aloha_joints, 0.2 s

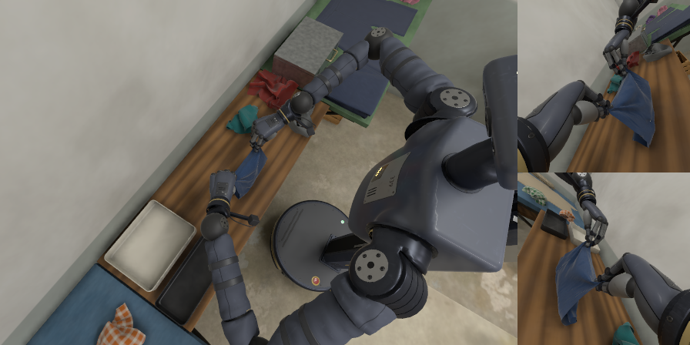R joints 77 48 -105 113 31 -10 43, 489 -24 122, 21 39 -90, 42 79 45, 0, tips 17 42 126, 26 50 126, 7 48 126, -10 43 56, -22 42 51. L joints 30 57 -44 111 96 -35 -40, 494 136 128, 20 -40 -90, -41 79 -45, 0, tips 15 -50 124, 27 -54 127, 4 -46 125, -13 -47 122, -28 -49 110. Torso joints 716. Base. Camera 311 347 876, 14 -35 -92, -85 -52 7
[0.527, 0.993, -0.777, 1.934, 1.668, -0.613, -0.696, 0.00, 0.015, -0.050, 0.124, 0.027, -0.054, 0.127, 0.004, -0.046, 0.125, -0.013, -0.047, 0.122, -0.028, -0.049, 0.110, 1.338, 0.834, -1.830, 1.972, 0.544, -0.181, 0.748, 0.00, 0.017, 0.042, 0.126, 0.026, 0.050, 0.126, 0.007, 0.048, 0.126, -0.010, 0.043, 0.056, -0.022, 0.042, 0.051, 0.716, 0.000, 0.000, 0.000]

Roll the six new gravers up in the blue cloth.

[0.516, 0.964, -0.763, 1.888, 1.717, -0.620, -0.777, 0.00, 0.018, -0.069, 0.115, 0.020, -0.036, 0.119, 0.005, -0.041, 0.122, -0.013, -0.047, 0.122, -0.028, -0.049, 0.110, 1.328, 0.824, -1.838, 1.926, 0.543, -0.125, 0.738, 0.00, 0.018, 0.068, 0.115, 0.020, 0.037, 0.120, 0.005, 0.036, 0.119, -0.010, 0.043, 0.056, -0.022, 0.042, 0.051, 0.716, 0.000, 0.000, 0.000]
